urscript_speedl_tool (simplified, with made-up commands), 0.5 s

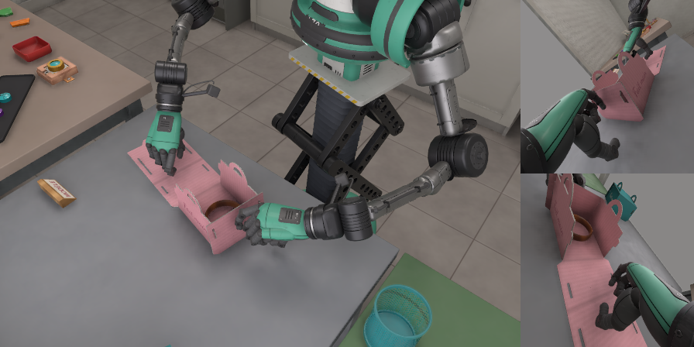R -206 741 712, 0 100 -3, -15 -3 -99, 22, tips 17 21 107, 17 72 108, 6 44 74, -10 41 66, -22 40 59. L -10 722 497, -46 88 9, 87 47 -18, 42, tips 15 -8 118, 14 -86 118, 6 -44 74, -10 -40 66, -22 -39 60. Base. Camera 762, 0 73 68, 100 0 0

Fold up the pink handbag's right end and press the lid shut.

right: speedl(in_tool([-0.147, -0.123, 0.009, -0.08, 0.03, -0.63]), a=5)
right: rq_move(197)
right: set_thumb([0.000, 0.000, 0.000])
right: set_index([0.000, 0.000, 0.000])
right: set_middle([0.000, 0.000, 0.000])
right: set_ring([0.000, 0.000, 0.000])
right: set_little([0.000, 0.000, 0.000])
left: speedl(in_tool([0.004, -0.003, 0.002, 0.00, -0.01, -0.01]), a=5)
left: rq_move(145)
left: set_thumb([0.000, 0.000, 0.000])
left: set_index([0.000, 0.000, 0.000])
left: set_middle([0.000, 0.000, 0.000])
left: set_ring([0.000, 0.000, 0.000])
left: set_little([0.000, 0.000, 0.000])
set_base([0.000, 0.000, 0.000])
